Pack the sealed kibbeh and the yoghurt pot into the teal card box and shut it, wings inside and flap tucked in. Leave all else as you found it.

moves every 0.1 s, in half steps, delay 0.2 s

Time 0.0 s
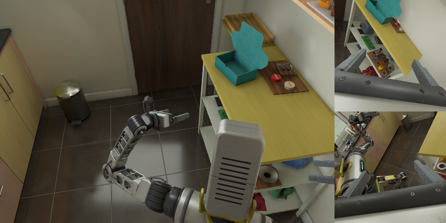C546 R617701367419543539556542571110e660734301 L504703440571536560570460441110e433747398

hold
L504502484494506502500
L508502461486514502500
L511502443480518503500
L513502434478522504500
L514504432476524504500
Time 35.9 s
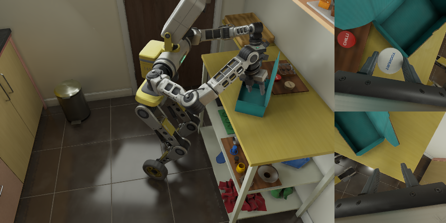C546 R595702470535594503574475437050e521690444 L617731555506594466401501484055e591716631

hold
L500500502500500500500
hold
B500500496
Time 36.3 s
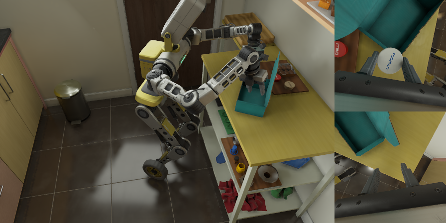C546 R595702470535594503574475437050e521691444 L613731553502594466400500492055e591715630

L502500500 B500500484
B500500469
R497500496 L499500496 B500500454
R497500497 B500500442
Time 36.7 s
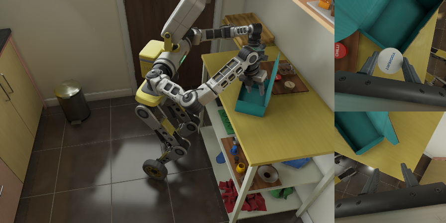C546 R592702467535594502572475435050e515690443 L613731549501594466400500495055e594715625

B500500435
B500500432
B500500434
B500500440
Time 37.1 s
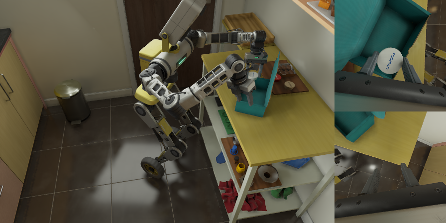C546 R573702449535594496559475423050e492691440 L609731526495594466401500513055e605715604

B500500450
B500500462
B500500478
hold
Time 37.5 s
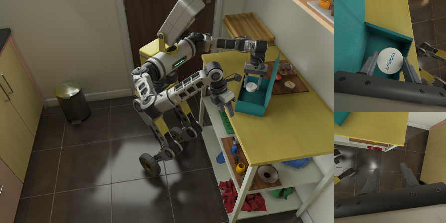C546 R553702436533594490545475414050e473691441 L602731506490594468405500530055e610715585

R504500502 L502500503
hold
R500500500
hold
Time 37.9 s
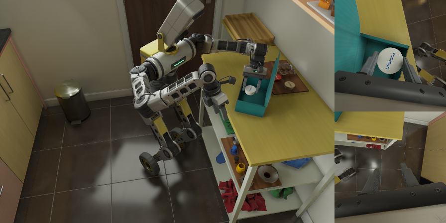C546 R551702435533594489543475413050e472691441 L601731504489594468405500532055e611715584

hold
hold
L512520499
L522542497
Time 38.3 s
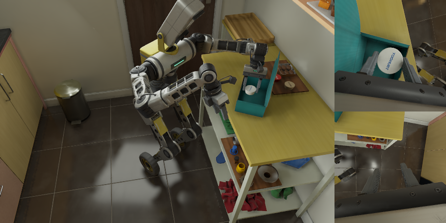C546 R550702435533594489543475413050e472691441 L601731504489594468405500532055e611715584

L519558497
L511566495
L505568497
L506564498
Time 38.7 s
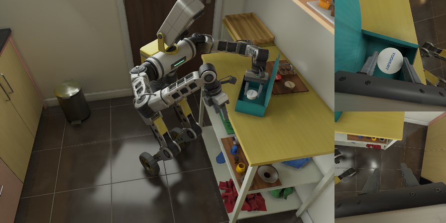C546 R550702435533594489543475413050e472691441 L604742503489594468405500532055e610720586

L504554499
L502544499500498500500
L500536500
L500528500
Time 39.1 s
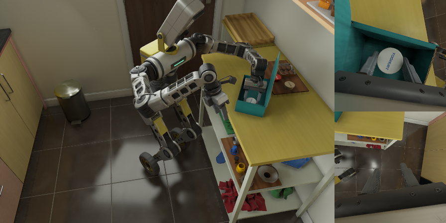C546 R550702435533594489543475413050e472691441 L605755503489594468405500532055e609725589

L500516500
L500506500500500500513
hold
hold
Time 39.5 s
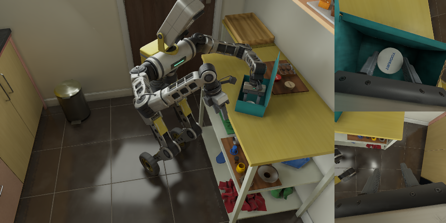C546 R550702435533594489543475413050e472691441 L605759503489594468405500532068e609727590

hold
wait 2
L500474500
L500448500
L497426502
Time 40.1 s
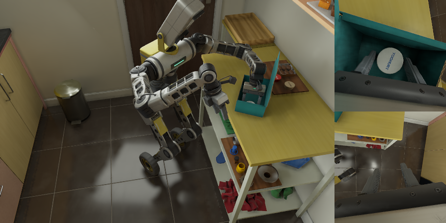C546 R550702435533594489543475413050e472691441 L605757503489594468405500532068e609726589

L496414508500500500503
L497406521
L503412537500498500507
L517446565500494500500
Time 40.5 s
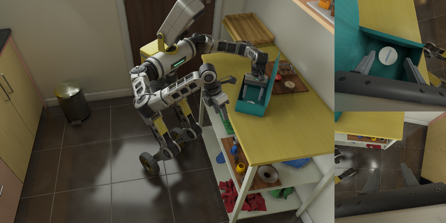C546 R550702435533594489543475413050e472691441 L605739505489594467405500532071e611719587

L529484591500492500507
L537502603501492502500
L537506603501492502507
L536506601500492500500
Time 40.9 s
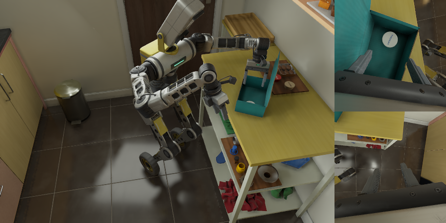C546 R550702435533594489543475413050e472691441 L610732523491594467404500527084e610716603

L536506601500492500507
L537506603500492500500
L539506602500492500506
L540506600502492499500
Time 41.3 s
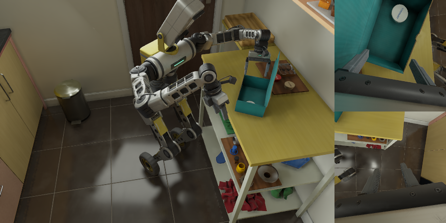C546 R550702435533594489543475413050e472691441 L619733548493594466402500520104e602712626

L544506598502490499505
L555508590501490502500
L570508581501490502500
L586508565500492500500
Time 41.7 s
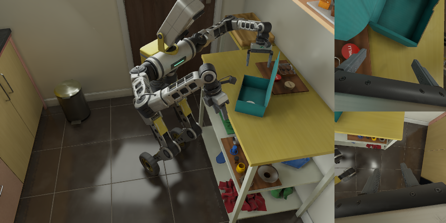C546 R550702435533594489543475413050e472691441 L628734567495594466401500514109e590704641

L595506549502492499500
L602506538502490499500
L605506531502490499500
L606508530502492499500
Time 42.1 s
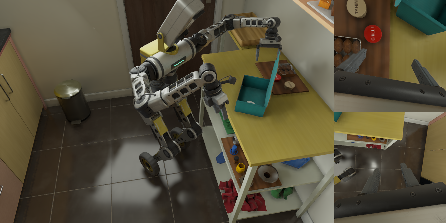C546 R550702435533594489543475413050e472691441 L648735579497594465400500507109e594707637

L603512525502492499500e549518419
L588528513500492500500
L568542501502494499500
L538554489
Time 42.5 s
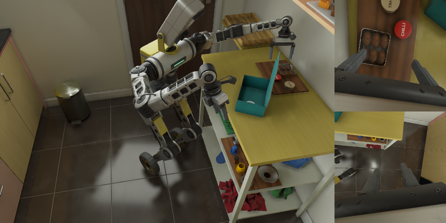C546 R550702435533594489543475413050e472691441 L670739584499594465400499501109e604711621

L514552481501498497500
L503532486
hold
hold
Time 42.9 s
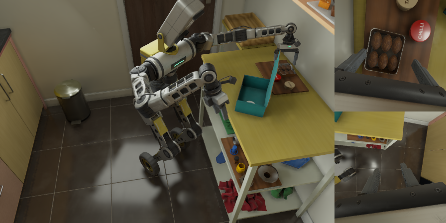C546 R550702435533594489543475413050e472691441 L675749582500594466400500499109e606714616

hold
L516506499
L527512497500502500500
L519524492
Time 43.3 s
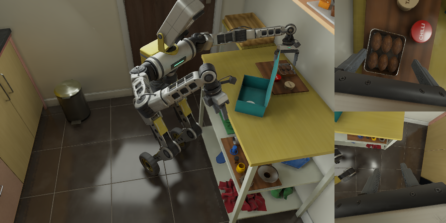C546 R550702435533594489543475413050e472691441 L676749582500594465400500499109e607714615

L508530490502500499492
L502532489
L499528488500500500500
L500518493
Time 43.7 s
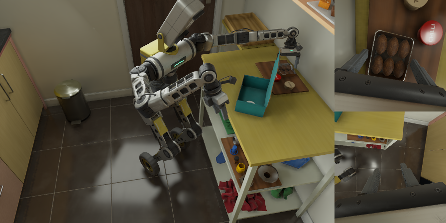C546 R550702435533594489543475413050e472691441 L679756580500594466400500500101e608715610

hold
hold
L500498500500500500493
hold
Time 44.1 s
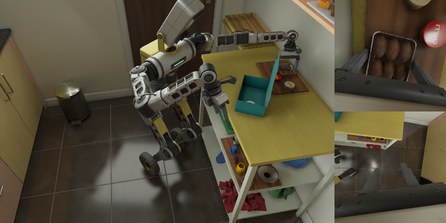C546 R550702435533594489543475413050e472691441 L679758579500594466400500500101e608716610

L500500500
hold
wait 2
L500500500500500500497
L500500500500500500496
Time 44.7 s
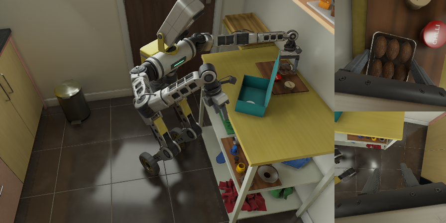C546 R550702435533594489543475413050e472691441 L679757579500594466400500500094e608716610

hold
L500500500500500500497
hold
hold
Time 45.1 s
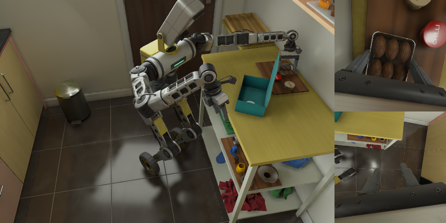C546 R550702435533594489543475413050e472691441 L679757579500594466400500500089e608716610

L500486500
L500462500
L496438501
L493424500
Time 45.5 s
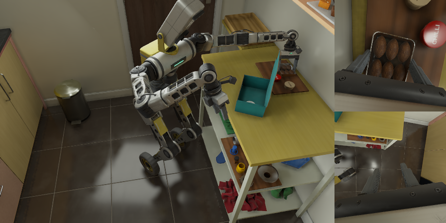C546 R550702435533594489543475413050e472691441 L679755579500594466400500500089e608714609

L477426501500502500500
L447438499500506500500
L422452502500508500500
L405466501500510500500
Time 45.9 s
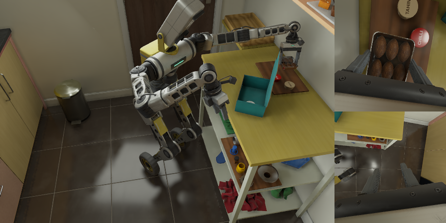C546 R550702435533594489543475413050e472691441 L673739579500594466400500502089e607711615

L395474498498512501500
L392476497498512501500
L392476493498512501500
L392480483499512503500
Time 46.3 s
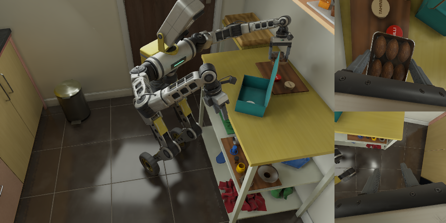C546 R550702435533594489543475413050e472691441 L651732579498594466400501510089e597708634

L400486468499512503500
L410490447498512501500
L424494428498512501500
L440496413498512501500
